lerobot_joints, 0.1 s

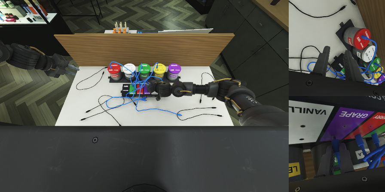R joints 54 28 -97 102 -3 -45 81, 542 -27 72, 61 47 -64, -55 83 7, 12. L joints 79 76 -78 116 -63 -6 -11, 507 415 264, 43 -26 -86, 54 -69 48, 28. Torso joints 832. Base. Head 0 63. Camera 112 0 708, 46 0 -89, 0 -100 0
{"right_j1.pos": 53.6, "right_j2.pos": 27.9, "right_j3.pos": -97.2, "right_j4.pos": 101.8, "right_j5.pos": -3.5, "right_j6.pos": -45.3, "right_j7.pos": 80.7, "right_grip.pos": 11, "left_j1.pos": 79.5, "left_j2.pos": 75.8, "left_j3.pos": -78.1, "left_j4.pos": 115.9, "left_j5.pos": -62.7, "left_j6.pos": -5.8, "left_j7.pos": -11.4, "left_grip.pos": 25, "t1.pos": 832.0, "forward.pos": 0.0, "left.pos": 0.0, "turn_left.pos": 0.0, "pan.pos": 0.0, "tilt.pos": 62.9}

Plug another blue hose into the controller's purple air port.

{"right_j1.pos": 53.6, "right_j2.pos": 27.5, "right_j3.pos": -97.2, "right_j4.pos": 101.1, "right_j5.pos": -4.2, "right_j6.pos": -45.1, "right_j7.pos": 81.2, "right_grip.pos": 0, "left_j1.pos": 79.5, "left_j2.pos": 75.7, "left_j3.pos": -78.1, "left_j4.pos": 115.7, "left_j5.pos": -62.7, "left_j6.pos": -5.7, "left_j7.pos": -11.5, "left_grip.pos": 25, "t1.pos": 831.7, "forward.pos": 0.2, "left.pos": 0.0, "turn_left.pos": 0.0, "pan.pos": 0.0, "tilt.pos": 62.8}
